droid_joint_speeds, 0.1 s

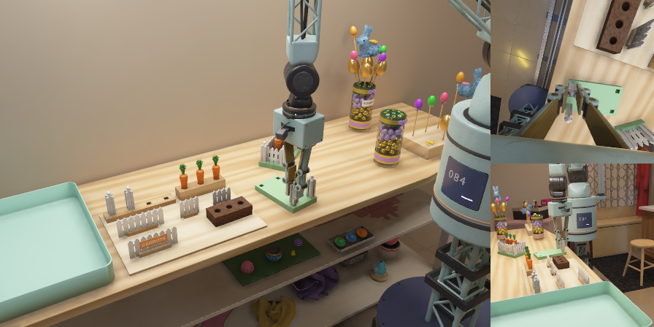R joints 30 47 133 -1 0 -39, 504 -273 833, 0 0 -100, 17 -99 0, 19. Torso joints 203. Base. Camera 1193 645 1543, -43 -76 -48, -87 50 0

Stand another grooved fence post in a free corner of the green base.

[0.00, 0.07, -0.02, 0.04, -0.05, -0.04, 1.00, 0.000, 0.000, 0.000, 0.00]
